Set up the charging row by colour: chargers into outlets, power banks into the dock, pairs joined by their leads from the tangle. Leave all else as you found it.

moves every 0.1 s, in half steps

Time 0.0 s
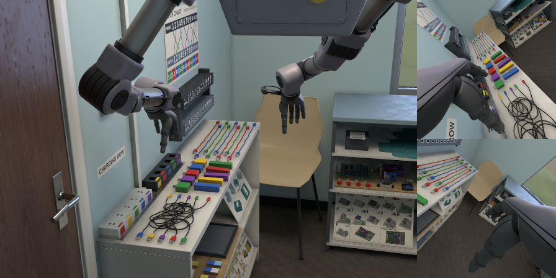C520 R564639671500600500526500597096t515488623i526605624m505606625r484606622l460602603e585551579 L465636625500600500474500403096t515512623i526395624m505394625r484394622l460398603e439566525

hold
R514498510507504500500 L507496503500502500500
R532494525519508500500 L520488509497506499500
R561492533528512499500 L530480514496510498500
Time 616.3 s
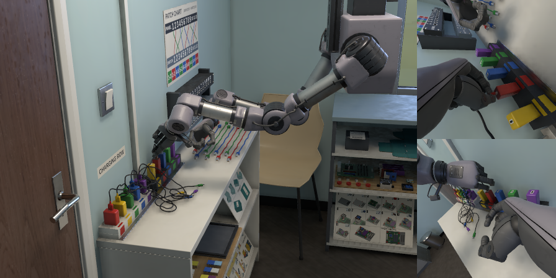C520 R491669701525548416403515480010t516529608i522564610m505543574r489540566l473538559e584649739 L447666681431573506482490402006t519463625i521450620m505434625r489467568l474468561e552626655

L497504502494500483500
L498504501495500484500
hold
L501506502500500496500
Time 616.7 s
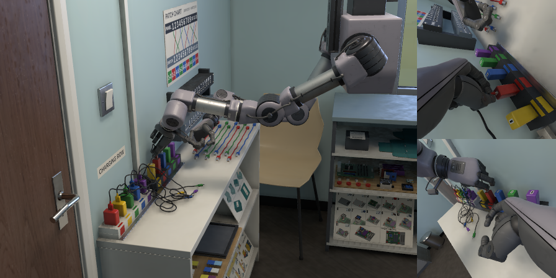C520 R491669701525548416403515480010t516529608i522564610m505543574r489540566l473538559e584649739 L446666681440580503481489402006t519463625i521450620m505434625r489467568l474468561e548620656

hold
hold
Lt507461478m500507500
Lt508461478m500519493
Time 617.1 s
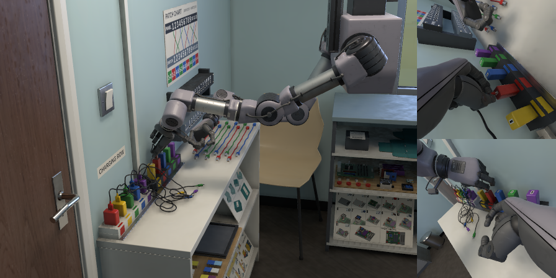C520 R491669701525548416403515480010t516529608i522564610m505543574r489540566l473538559e584649739 L446666681440580503481489402006t519463625i521450620m505435626r489467568l474468561e548619656

hold
L503506501m500511494
hold
Lt505461478
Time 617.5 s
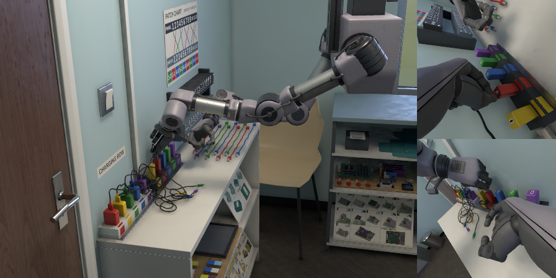C520 R491669701525548416403515480010t516529608i522564610m505543574r489540566l473538559e584649739 L446666681440580503481489402000t521463625i521450620m505453618r489467568l474468561e548619656

Lt504461478
hold
hold
Lt506461478m500504496
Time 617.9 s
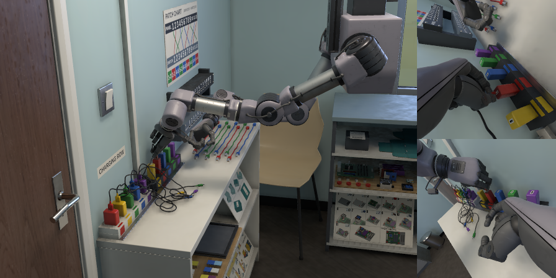C520 R491669701525548416403515480010t516529608i522564610m505543574r489540566l473538559e584649739 L446666681440580503481489402000t521463625i521450620m505453618r489467568l474468561e548619656

hold
hold
Lt505461478m500502498
Lm500502497
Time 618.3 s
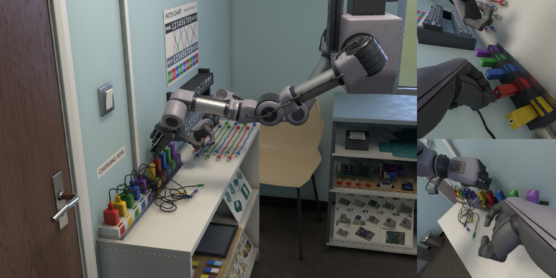C520 R491669701525548416403515480010t516529608i522564610m505543574r489540566l473538559e584649739 L446666681440580503481489402000t521463625i521450620m505457615r489467568l474468561e548620656

Lt504461478m500502496
hold
hold
hold
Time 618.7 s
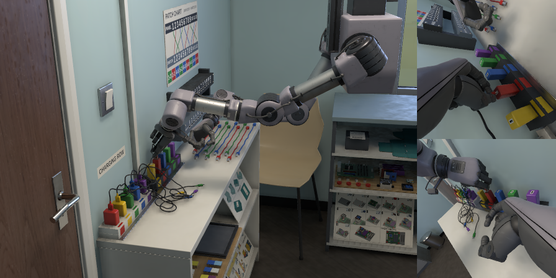C520 R491669701525548416403515480010t516529608i522564610m505543574r489540566l473538559e584649739 L446666681440580503481489402000t520463625i521450620m505457613r489467568l474468561e548620656

L501508502
L503512501
L503514501
L506516501
L506516501t507461478m500501502
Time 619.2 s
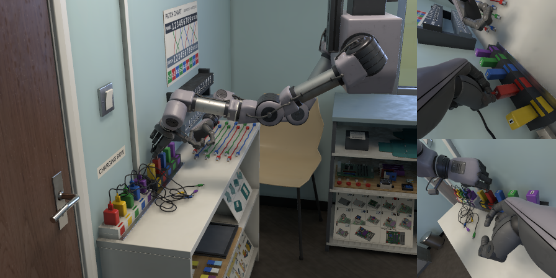C520 R491668701525548416403515480010t516529608i522564610m505543574r489540566l473538559e584649739 L446666681440580503481489402000t520463625i521450620m505457613r489467567l474468561e548620656

Lm500501503
hold
Lm500501501
Lt505461478m500501498
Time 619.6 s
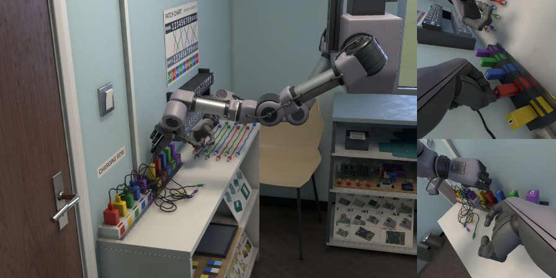C520 R491669701525548416403515480010t516529608i522564610m505543574r489540566l473538559e584649739 L446666681440580503481489402000t521463625i521450620m505457616r489467567l474468561e548620656

Lm500501496
hold
L506518501
L506520501m500499500
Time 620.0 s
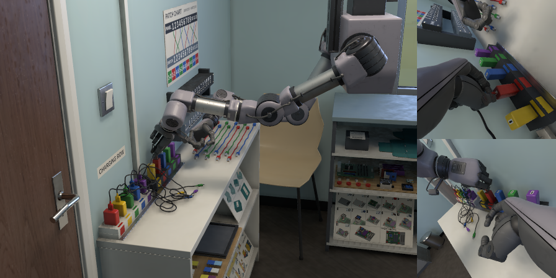C520 R491668701525548416403515480010t516529608i522564610m505543574r489540566l473538559e584649739 L446666681440580503481489402000t521463625i521450620m505457614r489467567l474468561e548620656

L507524500m500500501
L509526499
Lm500501500
Lm500502499
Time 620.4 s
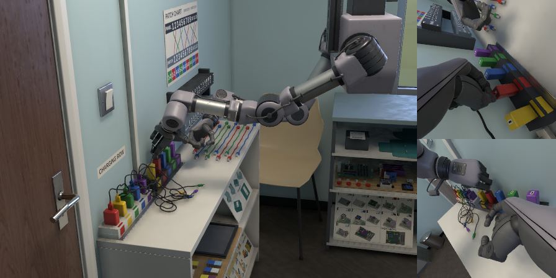C520 R491668701525548416403515480010t516529608i522564610m505543574r489540566l473538559e584649739 L446667681439579503481489402000t520463625i521450620m505457615r489467567l474468561e548620656

Lm500503498
hold
hold
hold
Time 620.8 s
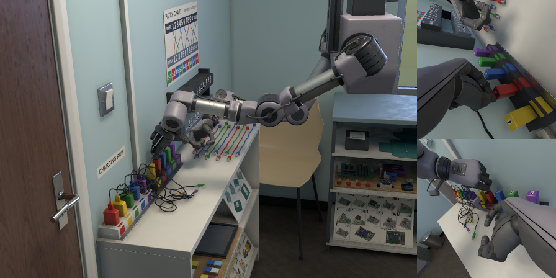C520 R491668701525548416403515480010t516529608i522564610m505543574r489540566l473538559e584649739 L446667681439580503481489402000t521463625i521450620m505458614r489467567l474468561e548620656

L509524499
L509528499
L511530498m500499500
L511532498m500497501
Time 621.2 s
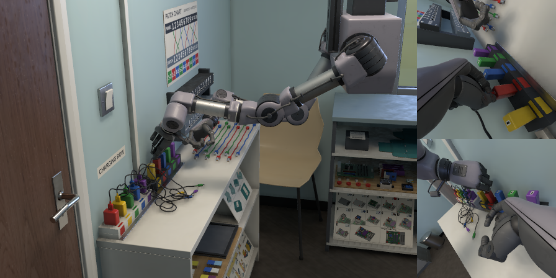C520 R491668701525548416403515480010t516529608i522564610m505543574r489540566l473538559e584649739 L446668681439579503481489402000t521463625i521450620m505458613r489467567l474468561e548620656

L511528498m500496501
Lm500496502
Lm500496503
Lm500496504
hold
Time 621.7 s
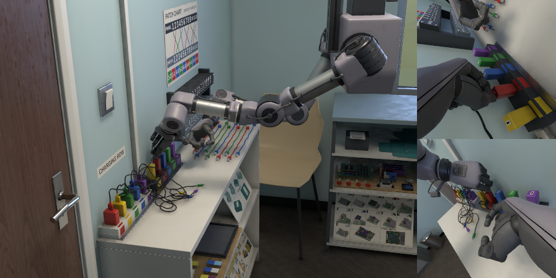C520 R491668701525548416403515480010t516529608i522564610m505543574r489540566l473538559e584649739 L446668681439579503481489402000t520463625i521449620m505456614r489467567l474468561e548621656

hold
L509520499m500504497
L506514499499500498500m500508494
L502508499500500500500m500509492
